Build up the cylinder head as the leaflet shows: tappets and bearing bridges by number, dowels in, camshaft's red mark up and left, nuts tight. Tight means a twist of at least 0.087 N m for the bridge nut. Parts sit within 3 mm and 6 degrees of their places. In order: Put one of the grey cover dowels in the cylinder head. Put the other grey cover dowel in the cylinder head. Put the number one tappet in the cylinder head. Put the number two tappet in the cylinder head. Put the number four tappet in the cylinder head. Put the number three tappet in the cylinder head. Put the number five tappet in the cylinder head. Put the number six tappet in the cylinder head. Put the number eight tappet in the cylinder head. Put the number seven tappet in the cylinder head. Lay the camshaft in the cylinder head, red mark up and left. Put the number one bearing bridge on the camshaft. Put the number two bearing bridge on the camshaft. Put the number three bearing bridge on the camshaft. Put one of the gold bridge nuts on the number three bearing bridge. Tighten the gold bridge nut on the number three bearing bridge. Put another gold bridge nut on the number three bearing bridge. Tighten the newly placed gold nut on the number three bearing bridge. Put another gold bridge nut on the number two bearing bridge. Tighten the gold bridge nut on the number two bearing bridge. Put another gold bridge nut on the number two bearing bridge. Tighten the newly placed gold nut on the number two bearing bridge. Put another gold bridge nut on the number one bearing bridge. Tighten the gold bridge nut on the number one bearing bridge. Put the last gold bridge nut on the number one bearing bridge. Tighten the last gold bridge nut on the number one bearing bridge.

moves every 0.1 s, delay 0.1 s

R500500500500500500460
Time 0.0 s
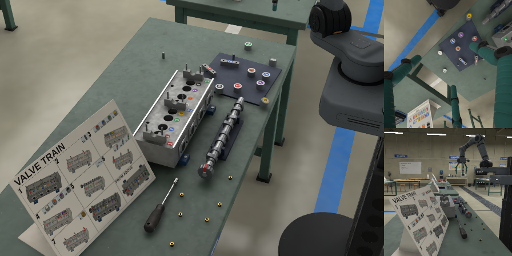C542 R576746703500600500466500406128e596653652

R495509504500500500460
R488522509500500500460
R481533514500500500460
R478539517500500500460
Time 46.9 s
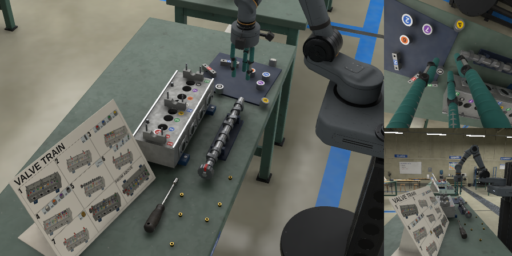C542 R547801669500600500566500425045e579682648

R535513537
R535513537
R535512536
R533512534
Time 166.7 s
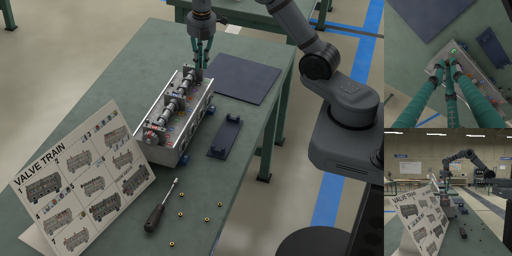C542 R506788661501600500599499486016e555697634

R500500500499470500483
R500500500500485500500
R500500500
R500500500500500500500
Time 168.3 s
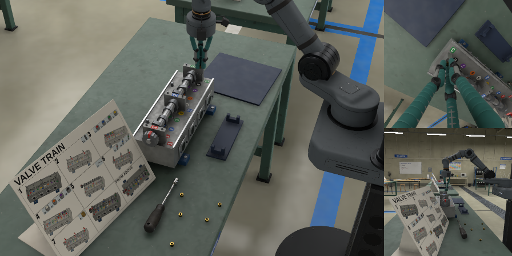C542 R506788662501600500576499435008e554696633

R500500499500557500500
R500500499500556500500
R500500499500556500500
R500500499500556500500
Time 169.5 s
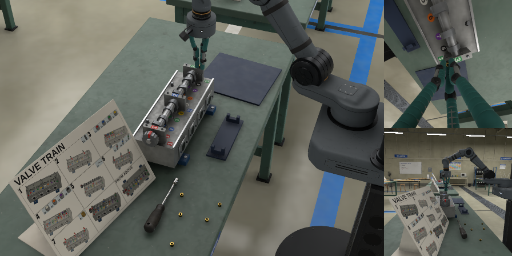C542 R506788662500600499400500507008e551695630

R500500499500556499500
R500500499500556499500
R501500499500556500500
R501500499500556500500
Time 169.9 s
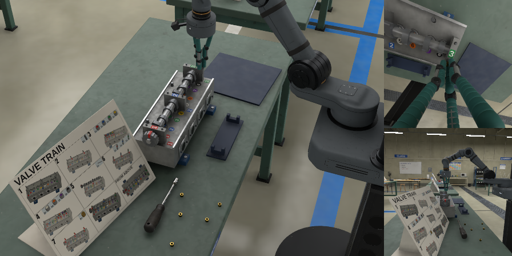C542 R506788662500600499441501581008e550696628

R501500499500554499500
R501500499500543499500
R501500499500530499500
R501499499500516499500
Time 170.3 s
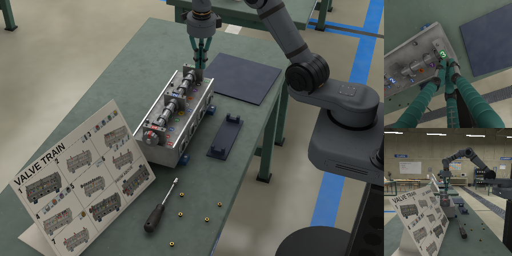C542 R506788662500600500520500598008e549696625

hold
hold
R501499499500500500510
R501499499500500500508
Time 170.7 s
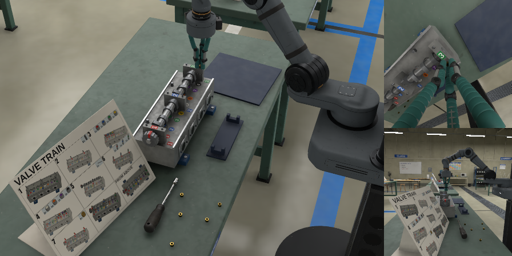C542 R506788662501600500529500596008e548696625

hold
R500500501
R500501501500497500500
R500501501500485500500
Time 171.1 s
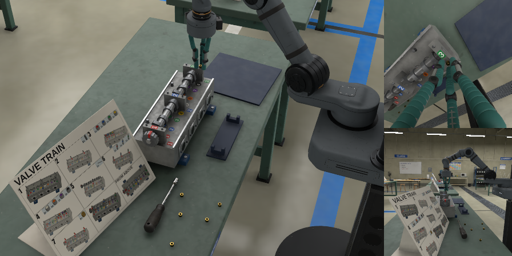C542 R506788661501600500528500596016e549696625

R500500500500471500500
R500499500500457500500
R500500500499448500500
R500500500499444500500
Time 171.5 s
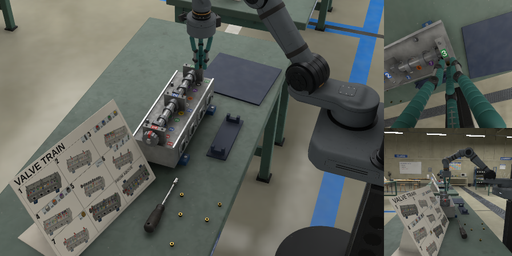C542 R506788661501600500477500597016e549696627

R500500501500443500500
R500500500500444501500
R500500500499444501500
R500500500500443500500
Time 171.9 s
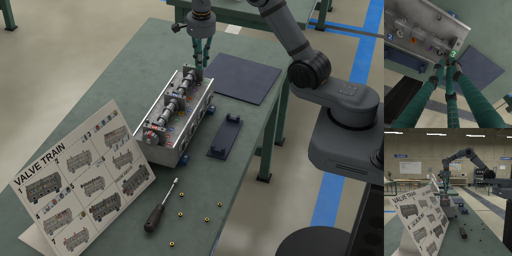C542 R506788661500600500411501546016e551695628

R500500500500443500500
R500500500499444500500
R500500500499444500500
R500500500500444500500
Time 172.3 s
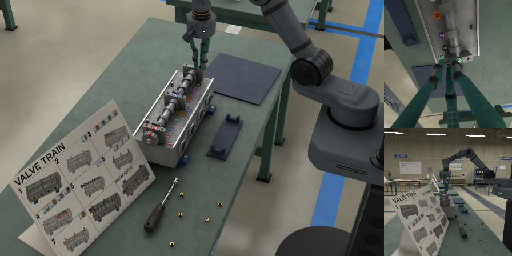C542 R506788661501600500408501462016e552695630

R500500500500443500500
R500500500499444500500
R500500500499444500500
R500500501500443500500
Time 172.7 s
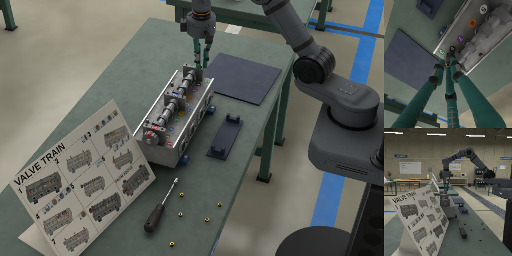C542 R506788661501600500470500405016e553696632

R500500500500443500500
R500500500499444500500
R500501500499444500500
R500501500500444500500
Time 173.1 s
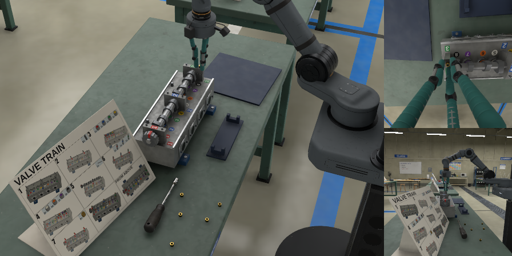C542 R506788661501600500544499410016e554696633

R500500500500444500500
R500499500499444500500
R500500500499445500500
R500500500500456501500
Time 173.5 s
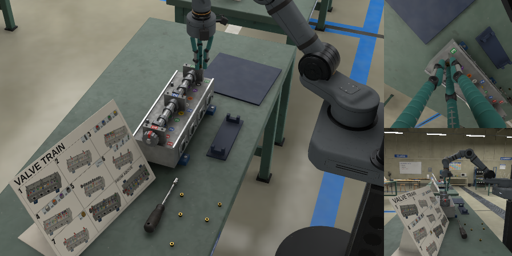C542 R506788661501600499599499486016e555697634

R500500500500471500483
R500500500500485500500
hold
hold
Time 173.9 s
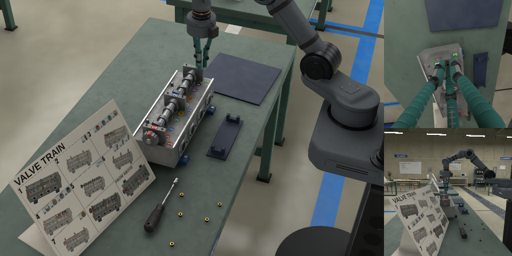C542 R506788662501600500597499523011e555697634

hold
hold
hold
hold
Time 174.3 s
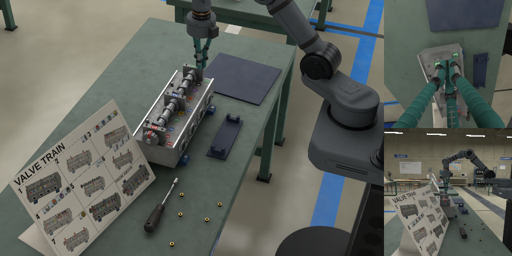C542 R506788662500600500597500524008e555697634

R501500499500502500500
R501500499500514500500
R501500499500529500500
R501500499500543499500
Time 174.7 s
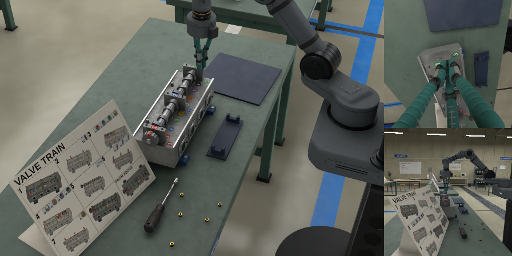C542 R506788662500600500600500508008e555697634

R501500499500552499500
R501500499500556500500
R501500500500558500500
R501500500500557500500e499500500
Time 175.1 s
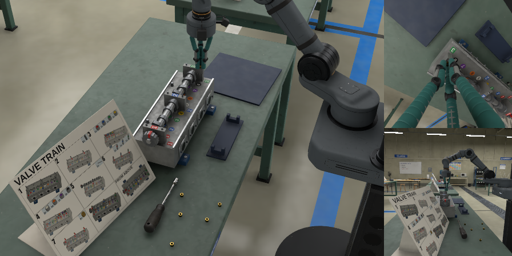C542 R506788662500600500576500435008e554696633

R501500500500557500500
R501500500500557500500
R501500499500557500500
R501500499500557500500
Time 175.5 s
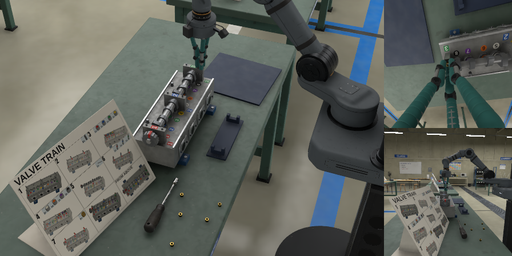C542 R506788662500600500499500400008e553696632

R501500500499557500500
R501500500499556500500
R501500499500556500500
R501500499500557500500
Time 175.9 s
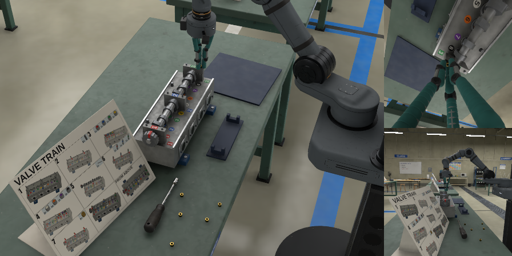C542 R506788662500600499431500428008e552695631

R501500499500557499500
R501500500500556499500
R501500500500557500500
R501500499500557500500
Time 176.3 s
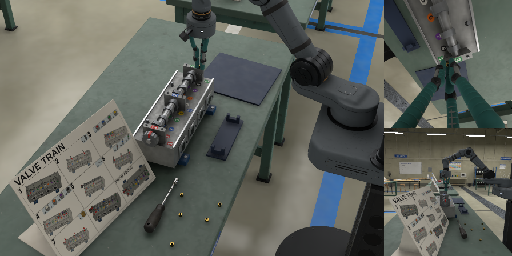C542 R506789662500600499402500517008e551695629

R501500499500556499500
R501500499500556499500
R501500500500557499500
R501500500500557500500
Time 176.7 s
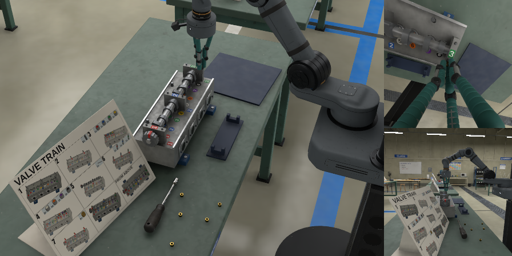C542 R506789662500600499450501586008e549696627

R501500500500554500500
R501500499500543499500
R501499499500530499500
R501499499500515499500
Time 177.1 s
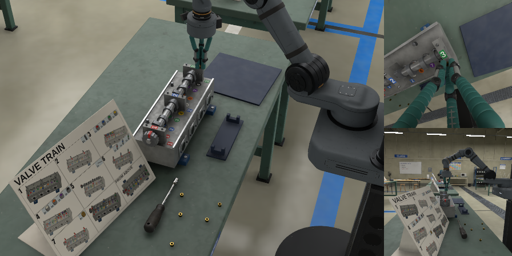C542 R506789662500600499520501598008e549696625

hold
hold
R501499500500500500510
R501499500500500500508
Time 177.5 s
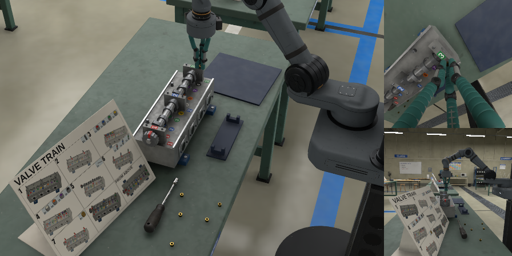C542 R506789662500600500528500596008e548696625

hold
hold
R499501500500497500500
R500500500500485500500
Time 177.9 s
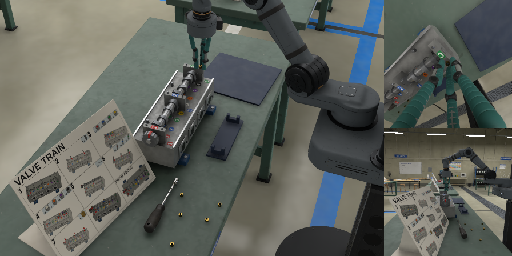C542 R506788662500600500528500596016e548696625

R500500500500471500500
R500500500500458500500
R500500500500448500500
R500500500500444500500
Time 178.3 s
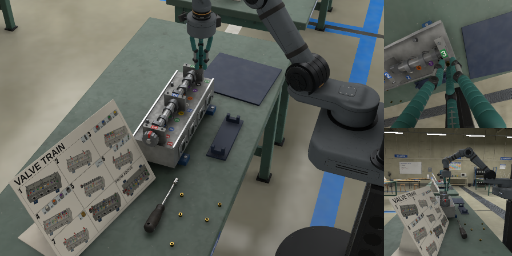C542 R506788661501600500488500599016e549696626

R500500500500443500500
R500500500499443500500
R500500500499444500500
R500500500500444500500
